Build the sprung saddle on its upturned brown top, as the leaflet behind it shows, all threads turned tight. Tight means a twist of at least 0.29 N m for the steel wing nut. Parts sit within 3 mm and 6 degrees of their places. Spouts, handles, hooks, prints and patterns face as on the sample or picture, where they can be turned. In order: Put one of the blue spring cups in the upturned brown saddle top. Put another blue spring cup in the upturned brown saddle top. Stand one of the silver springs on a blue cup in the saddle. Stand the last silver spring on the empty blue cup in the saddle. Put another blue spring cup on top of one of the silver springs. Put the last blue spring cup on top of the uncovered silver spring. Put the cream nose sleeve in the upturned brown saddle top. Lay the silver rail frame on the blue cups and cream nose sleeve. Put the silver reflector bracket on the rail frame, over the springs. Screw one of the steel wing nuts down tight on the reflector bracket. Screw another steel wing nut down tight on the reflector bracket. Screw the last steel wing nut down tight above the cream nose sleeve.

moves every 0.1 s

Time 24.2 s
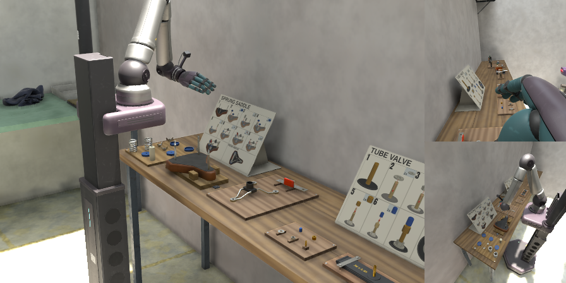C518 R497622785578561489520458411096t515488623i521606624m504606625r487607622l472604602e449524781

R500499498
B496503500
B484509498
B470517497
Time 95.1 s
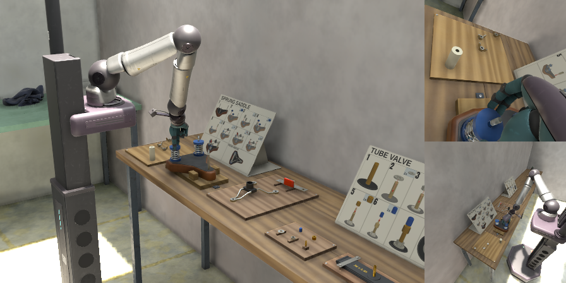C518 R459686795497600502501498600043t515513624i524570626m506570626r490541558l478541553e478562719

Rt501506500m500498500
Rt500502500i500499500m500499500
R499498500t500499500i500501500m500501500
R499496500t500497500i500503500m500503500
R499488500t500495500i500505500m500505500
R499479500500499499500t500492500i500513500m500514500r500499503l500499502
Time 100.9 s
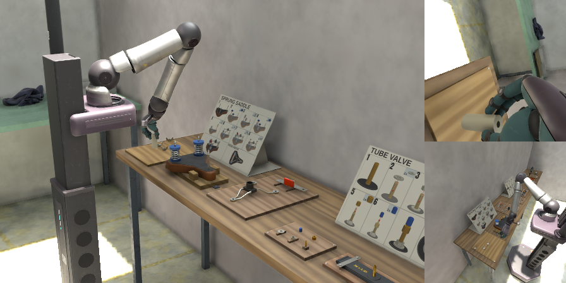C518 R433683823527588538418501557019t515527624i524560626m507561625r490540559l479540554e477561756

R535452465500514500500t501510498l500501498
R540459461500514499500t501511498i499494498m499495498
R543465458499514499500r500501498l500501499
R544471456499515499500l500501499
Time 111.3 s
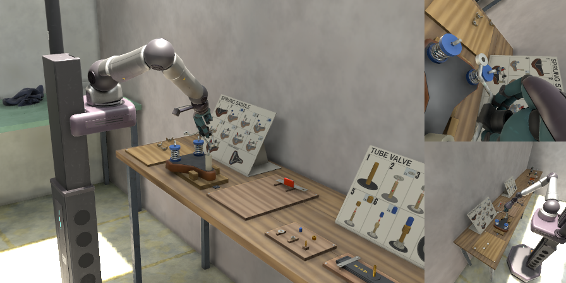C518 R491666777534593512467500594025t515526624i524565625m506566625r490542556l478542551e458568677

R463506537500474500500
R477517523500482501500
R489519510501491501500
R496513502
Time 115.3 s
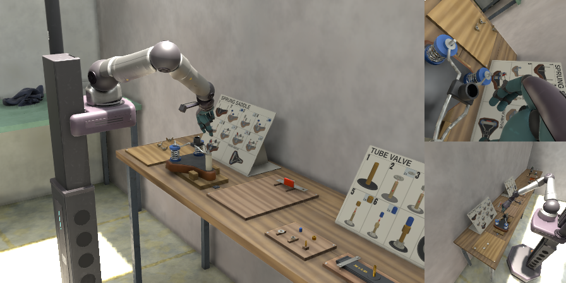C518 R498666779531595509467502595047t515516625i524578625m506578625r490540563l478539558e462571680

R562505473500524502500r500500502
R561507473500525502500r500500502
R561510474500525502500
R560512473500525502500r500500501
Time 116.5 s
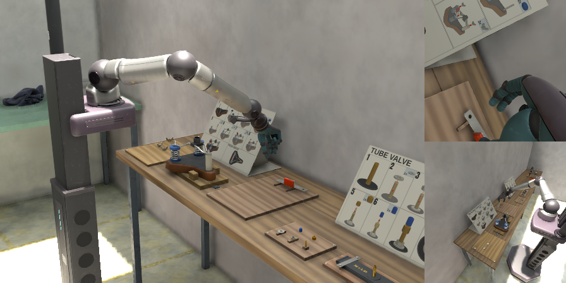C518 R560681751519597488551500586047t515516625i524578625m506578625r490540566l479539560e475581694

R550533478501524501500
R542537481501522501500
R528537488501517500500
R514532494500511500500
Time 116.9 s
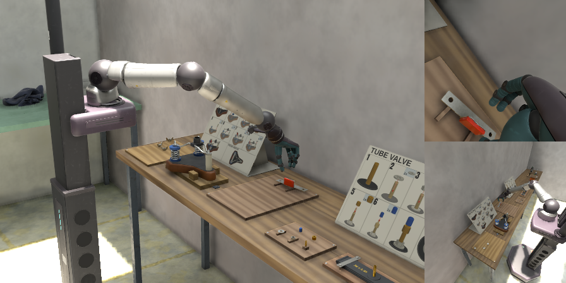C518 R575693745514598485571500570047t515516625i524578625m506578625r490540566l479539560e481593705

R504521498
hold
hold
hold
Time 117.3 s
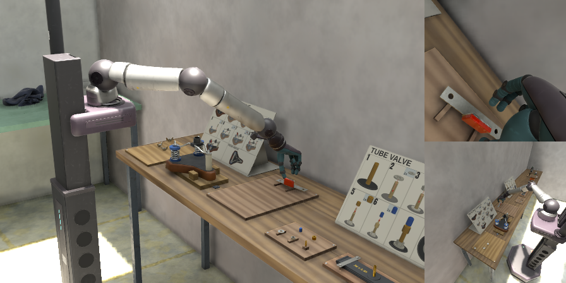C518 R577699744513598485575500567047t515516625i524578625m506578625r490540566l479539560e482597707

hold
hold
R498499501
hold
hold
R499498501
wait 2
R499502500t500505500i500495500m500495500
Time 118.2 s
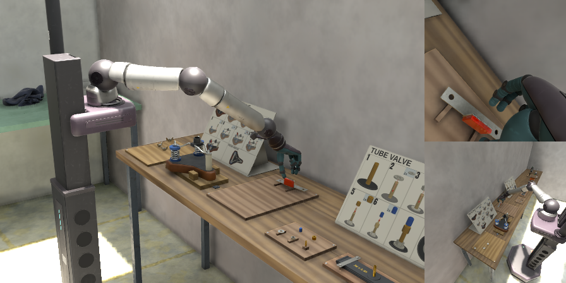C518 R577699744513598484574500567046t515516625i524577625m506577625r490540566l479539560e482597708

R499504500
R499507500t500505500i500495500m500495500
R499507500t500504500i500495500m500495500
R498508500t500504500i500495500m500495500
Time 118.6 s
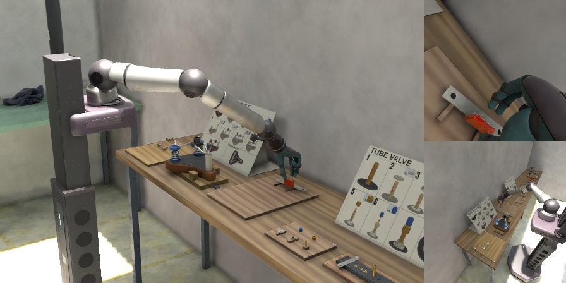C518 R577701744513598485574500567033t515522625i524570625m506570625r490540566l479539560e483599708

R498509500t500504500i500495500m500495500
R499509500t500505500i500495500m500495500
R499510500t500505500i500495500m500495500
R499508500t500505500i500495500m500495500
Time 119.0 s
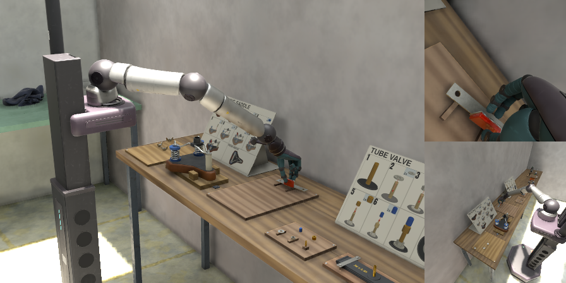C518 R577704744513598484574500567023t515527625i524565625m506565625r490540566l479539560e483602708

R499506500t500505500i500495500m500495500
R499503500t500505500i500495500m500495500
R498503500t500505500i500495500m500495500
Rt500505500i500495500m500495500
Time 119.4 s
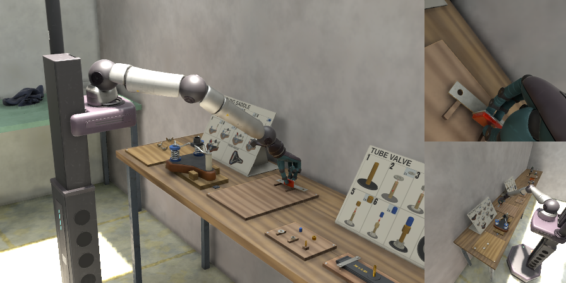C518 R577706744513598485574500567010t515534625i524558626m506558626r490540566l479539560e482604709

Rt500505500i500495500m500495500
Rt500501500i500498500m500499500
Rt500508497i499497498m500497498r500500499l500500499
Rt501515494i498495497m499495496r500500497l500500497
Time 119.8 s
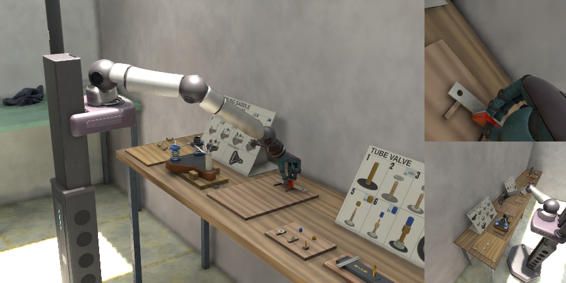C518 R577706744513598484574500567006t515535625i524556625m507556625r490540565l479539559e482604709

R499500501t502519493i498492497m499492496l501500497
Rt502517494r500500497
Rr500500497l501501497
R497494502500501500500
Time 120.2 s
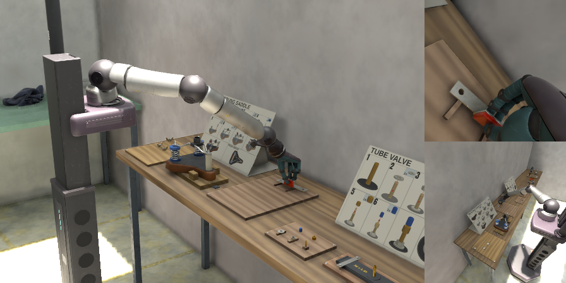C518 R577707744513598485574500567005t515536624i523556625m506556625r490540561l479540555e483604709

R494484503500503500500r500500497l500500498
R485474510500508500500r500500497l500500498
R472467518500513500500
R459466525500518500500
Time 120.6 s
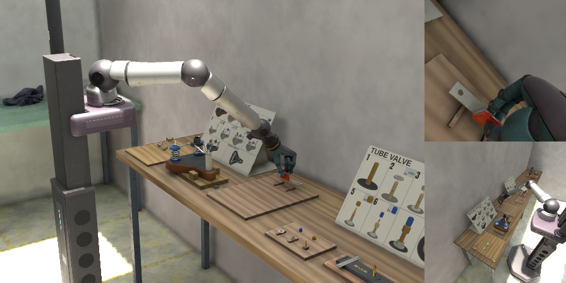C518 R571699748512598484580500559005t515536624i523556626m506556625r491540558l479540553e484591713

R452466526500522500500t501516494r499501498l500501499
R450465526499524500500
R450465526499525500500
R450465528499525500500r500502499l500501499
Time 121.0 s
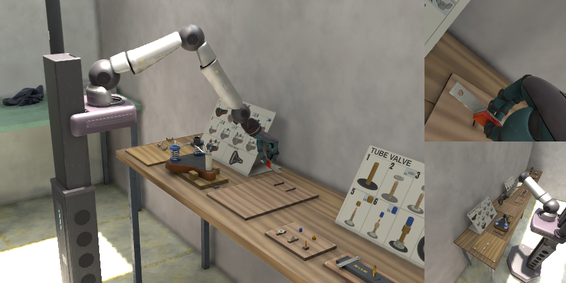C518 R554688757507598481593501536005t515536624i523556626m506556625r490541557l478541552e480564747

R449467529499525500500
R448469530499524500500
R447471531499524500500
R447472532499524500500
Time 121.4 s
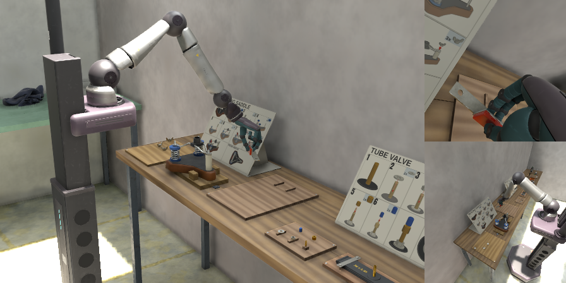C518 R537678767501598480600500508005t515536624i523556626m506556625r490543556l478542551e462555780

R447473533499524500500
R446474533499523500500
R445476533500523500500
R445478533500523501500
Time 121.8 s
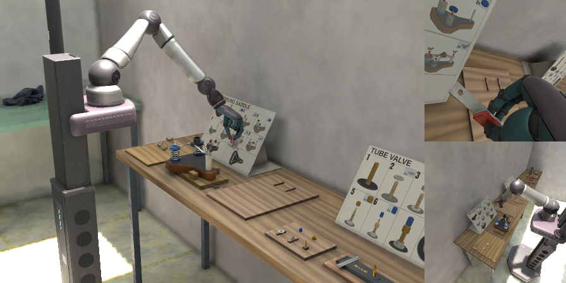C518 R519669778497598481598499480005t515536624i523556626m506556625r490543556l478542551e435556804

R445479532499524501500e418520539
R445480532499524501500e422520529
R444482532499524501500
R443484532499523501500
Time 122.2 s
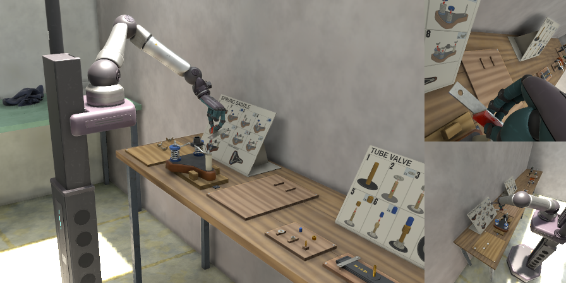C518 R500662789491598483589500454005t515536624i523556626m506556625r490543556l478542551e408562815

R442487532499523502500
R442491532499523502500
R441496532499523502500
R445506531499523501500
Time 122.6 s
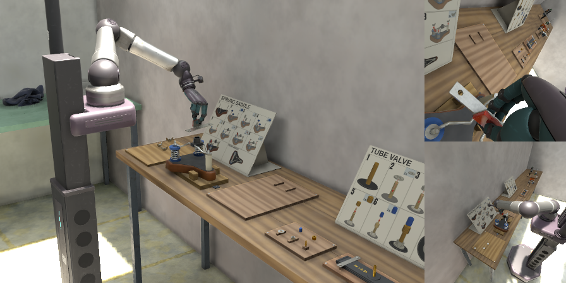C518 R481659800487598486573500432005t515536624i523556626m506556625r490543556l478542551e390566817

R451518526499522501500
R464528519499518501500
R479532510499512502500
R491526504500507502500t501515495i498491496e504522507
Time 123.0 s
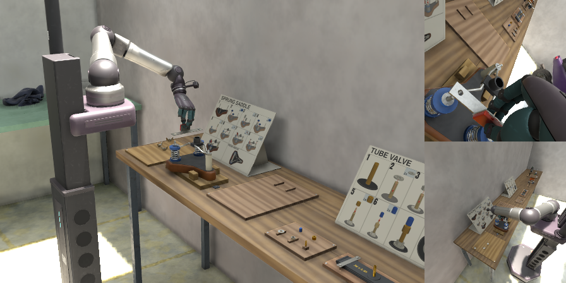C518 R470668806484598488558500419005t515536624i523556626m506556625r490543556l478542551e383573818

R497516500e503513504
Re501507502
R499501498500500500500
R499499498
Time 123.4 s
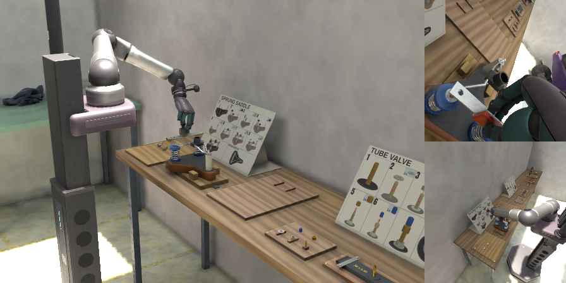C518 R469671806483598489556500417005t515536624i523556625m506556625r490543556l478542551e384576819

hold
R500499499499500500500
R500501498496500498500
R500503498493499496500
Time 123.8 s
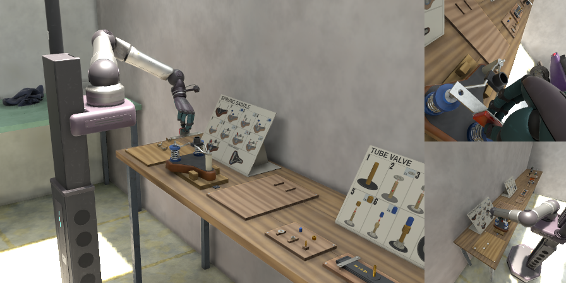C518 R469671806484598486556498417005t515536624i523556625m506556625r490543556l478542551e384577819

R500505498493499496500
R500505498
R500506499
R499506499
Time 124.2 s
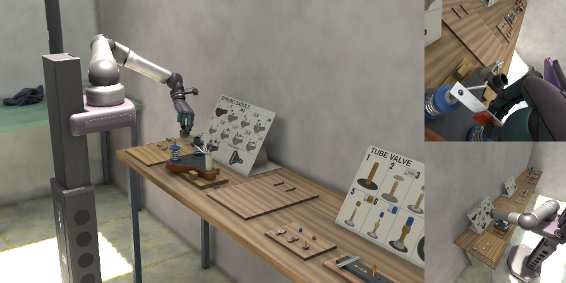C518 R469673806487597481557492418005t515536624i523556625m506556625r490543556l478542551e382582820

R499507499
R499506498
R500506498
R500506498
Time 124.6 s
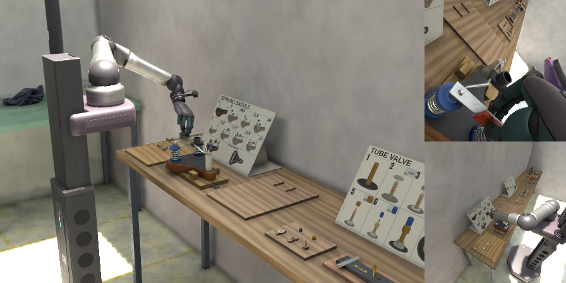C518 R469676806487597481557492418005t515536624i523556625m506556625r490543556l478542551e382583820

R500507499
R500507499
R500505499
hold
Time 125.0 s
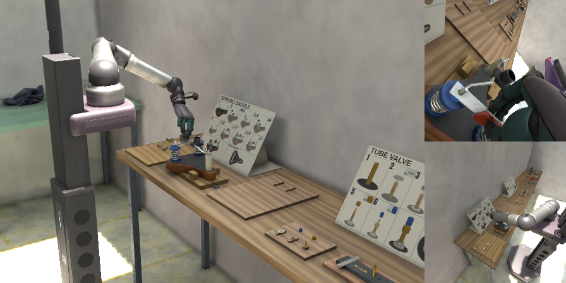C518 R469678806487597481557492418005t515536624i523556625m506556625r490543556l478542551e383585821

hold
Rt501514495i499492497m500492496
Rt500507498i500496499m500496498
Rt500499500i500501500m499500500
R499498498t500498500i499503500m499503500
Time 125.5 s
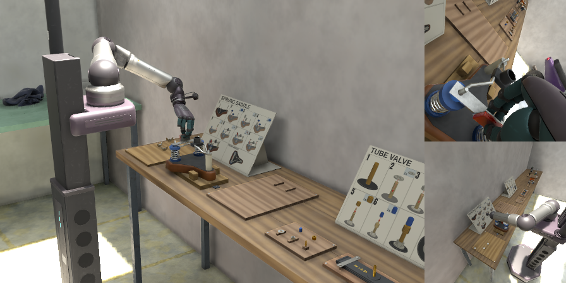C518 R469678806487597481557492418008t515534624i523557625m506557626r490543556l478542551e383585821

R499497498t500496500i500504500m500505500
R500491498t500489500i500512500m500513500r500499502l500499501
R500484499t500480500i500520500m500521500r500499504l501497503
R500476499t500484500i500517500m500517500r500497505l501498505
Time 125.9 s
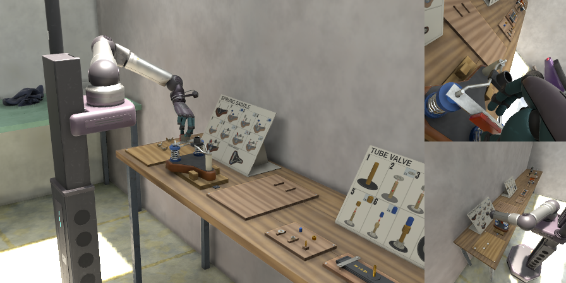C518 R469675806487597481557492418039t515520624i523573625m506574626r490541559l478539553e383584820

R499471499r500499506l500499503
R499471498l500500502
R500474498r500501503l500500502
R500483498r500500502
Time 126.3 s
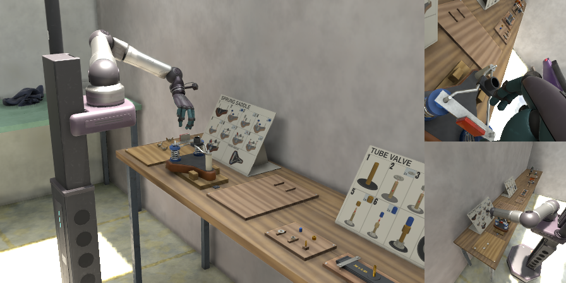C518 R469666806487597481557492418050t515514624i523579625m506580625r490541564l478539557e381577819

Rr500500502
Rl501500502
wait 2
Rl500500501
hold
R500500497
hold
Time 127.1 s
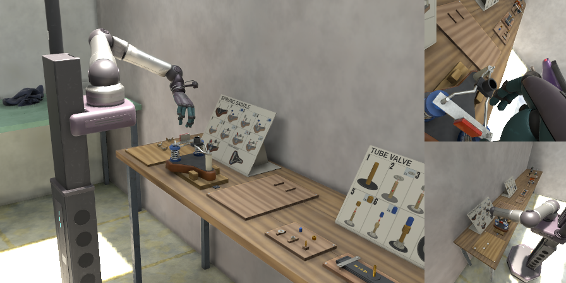C518 R469665806487597481557492418050t515514624i523579625m506580625r490541566l479539559e381576819

hold
hold
R500499498
Rt500498500i500503500m500498499
Rt500492501i498510501m499484492
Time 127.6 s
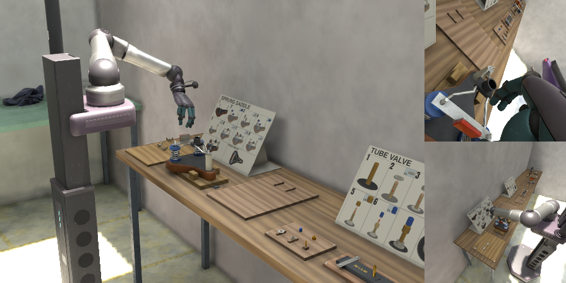C518 R469665805487597481557492418051t515513624i523581625m506578625r490541566l479539559e381576819

Rt500483501i495519501m499469474
Rt500478499i494518499m500471461
Rt500482498i494515497m500483461
Rm501494476
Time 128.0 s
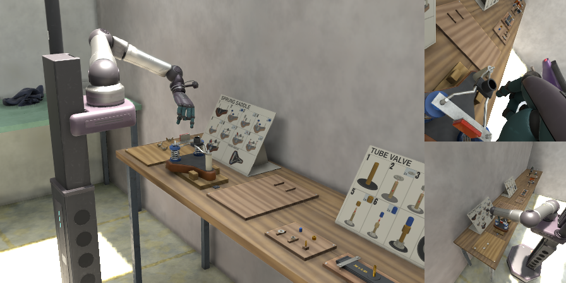C518 R470665805487597481557492418069t514490624i516603625m505545581r490541566l479539559e381576819

hold
Rm501499496
Rt501504501i500498501
R497499505501493500500t501516501i500489501m500500499
R492499513502484499500i500489501
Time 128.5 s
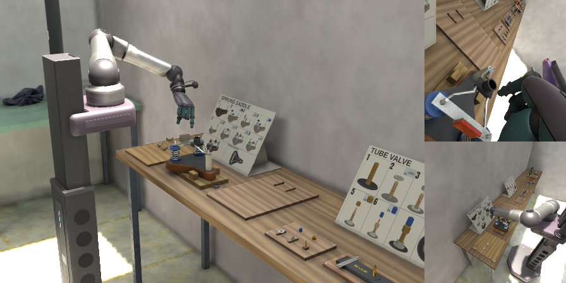C518 R470665806487597481558492419063t515494624i515601625m506544574r490541566l479539559e381576818

R485503525503471499500t500512500i500486500e462495488
R478510535504460499500t500512500i500487500
R475517542505453499500t500514500i500486500
R474521544505449499500t500513500i500487500
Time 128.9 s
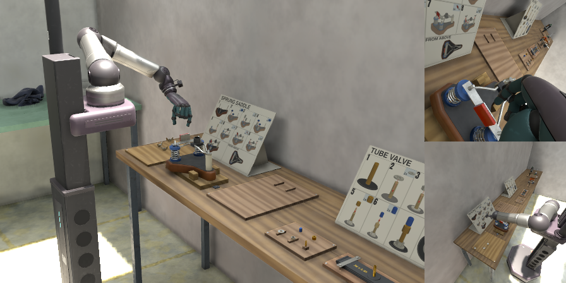C518 R464667816495598481585494448036t516512624i515583625m506544574r490541566l479539559e368574814

R475524544506448500500t500506500i500494500
R475526543506448500500t500498500i500499500
R476527542506448501500t500501500i500497500
R476528542505448502500t500511498i501487498m500500499r500500499l500500499
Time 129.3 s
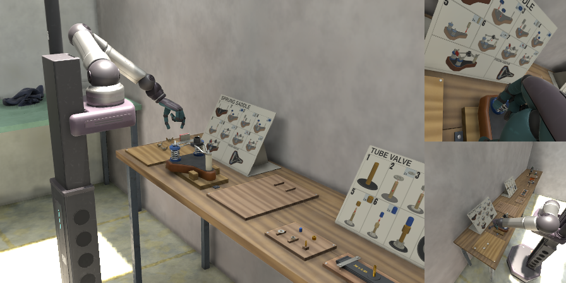C518 R456676832505599488600496506029t515516625i515577625m506544574r490541566l479539560e363569810

R477529541505448503500t500501500i500499500m500500499r500499500l501500500
R478530542504448504500t499500500i499501500m500500501l501500500
R478531541504449505500m500500501r500500501l500500501
R478531542504448505500t500499500e584493512
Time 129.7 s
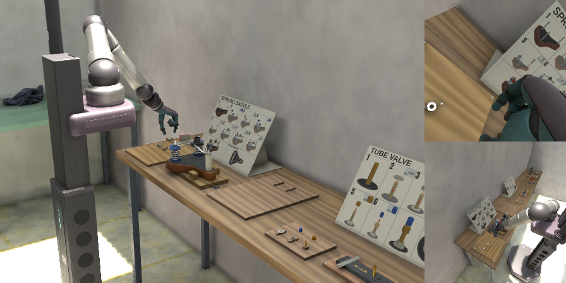C518 R449685844507600494583498556023t515520624i515573625m506544574r490540566l479539559e381561813

R479532540504449506500e586504510
R481533537503450506500e586514507
R486532527502460506500e572520505
R493530516501473504500e551523504
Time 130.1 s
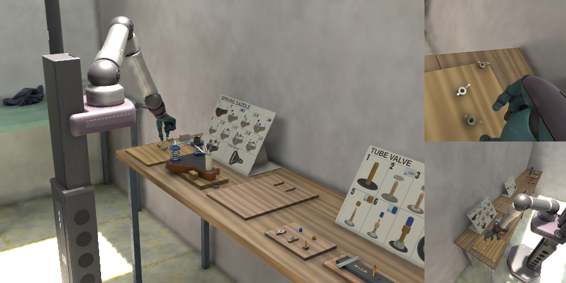C518 R441698859502600499533500595024t515520624i515573625m506544574r490540566l479539560e407564816

R497522506501486502500
hold
hold
hold
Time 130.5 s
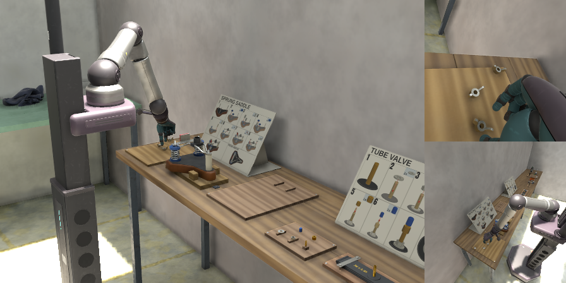C518 R440704861500600500521500598024t515520624i515573625m506544574r490540566l479539560e414569817

hold
hold
R501504498500499500500t500505500i500496500
R501508498
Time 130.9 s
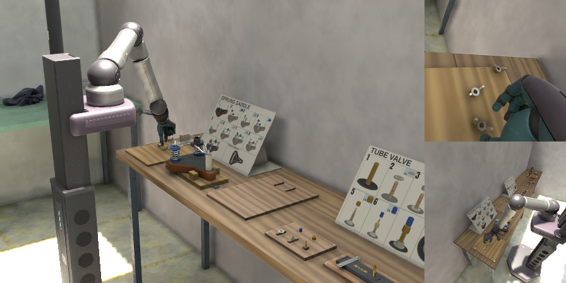C518 R440704861500600500520500598021t515522624i515572625m506544574r490540566l479539560e414569817

R501512498
R500512499t500504500i500496500
R500513499
R499512499t500503500i500496500
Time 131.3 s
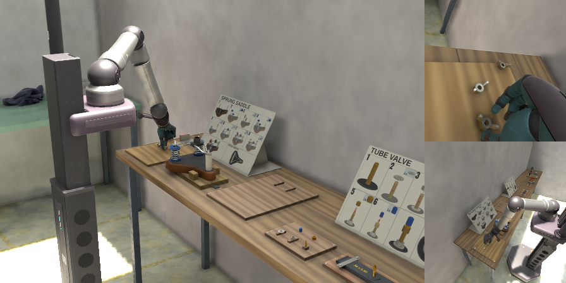C518 R441709861500600500520500598014t515526624i515568625m506543574r490540566l479539560e415573818

R500510499t500503500i500496500
R500507499t500504500
R500504499t500504500i500496500
Rt500504500i500496500
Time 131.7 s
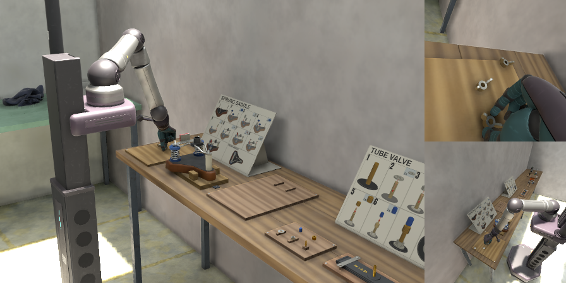C518 R441712861500600500520500598008t515531624i515564625m506544574r490540566l479539560e415576819

Rt499504500i500496500
Rt499504500i500496500
Rt500499500i500499500
Rt501503499i501496499m500500499r500500498l500500499
